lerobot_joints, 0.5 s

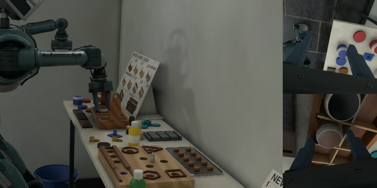R joints 92 -3 -103 74 -92 86 -40, 467 52 65, 9 -16 -98, 89 46 0, 58. L joints 61 97 -46 110 99 -103 -77, 321 478 213, -1 -1 -100, 100 -5 -1, 67. Torso joints 352. Base. Camera 28 -1975 574, 29 93 -21, 96 -29 5
{"right_j1.pos": 91.6, "right_j2.pos": -2.6, "right_j3.pos": -103.0, "right_j4.pos": 74.1, "right_j5.pos": -91.8, "right_j6.pos": 85.6, "right_j7.pos": -40.1, "right_grip.pos": 53, "left_j1.pos": 61.0, "left_j2.pos": 96.9, "left_j3.pos": -46.0, "left_j4.pos": 110.0, "left_j5.pos": 99.3, "left_j6.pos": -103.3, "left_j7.pos": -77.4, "left_grip.pos": 61, "t1.pos": 352.1, "forward.pos": 0.0, "left.pos": 0.0, "turn_left.pos": 0.0}

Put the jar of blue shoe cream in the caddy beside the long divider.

{"right_j1.pos": 98.1, "right_j2.pos": 10.7, "right_j3.pos": -98.9, "right_j4.pos": 90.7, "right_j5.pos": -87.8, "right_j6.pos": 89.4, "right_j7.pos": -37.8, "right_grip.pos": 53, "left_j1.pos": 56.1, "left_j2.pos": 88.4, "left_j3.pos": -50.4, "left_j4.pos": 108.3, "left_j5.pos": 102.0, "left_j6.pos": -92.5, "left_j7.pos": -70.8, "left_grip.pos": 65, "t1.pos": 352.1, "forward.pos": -0.1, "left.pos": -0.3, "turn_left.pos": 0.0}
